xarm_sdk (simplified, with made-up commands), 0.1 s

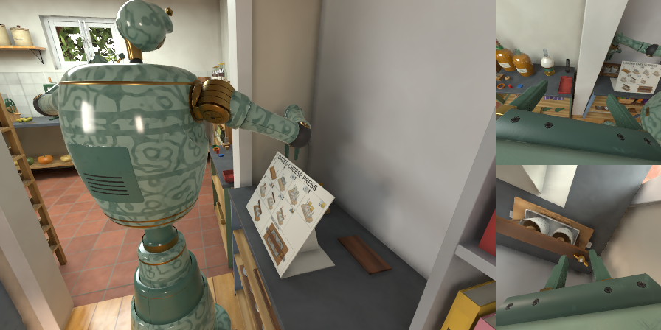R 491 -448 202, 0 0 -100, 44 90 0, 40. L 464 300 536, 40 -80 -45, -91 -40 -10, 110. Base. Camera -605 -489 593, 90 22 -38, 23 -97 -1
right.set_servo_cartesian([490.7, -447.8, 201.7, -180.0, 0.1, 154.1])
right.set_gripper_position(306)
left.set_servo_cartesian([464.3, 300.5, 535.9, -167.2, -62.7, -77.9])
left.set_gripper_position(850)
base.move(0.0, 0.0, 0.0)

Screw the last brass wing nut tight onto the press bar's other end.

right.set_servo_cartesian([467.6, -437.7, 224.3, -180.0, -0.4, 154.2])
left.set_servo_cartesian([464.2, 300.8, 536.0, -167.1, -62.7, -77.9])
base.move(0.0, -0.1, 0.0)
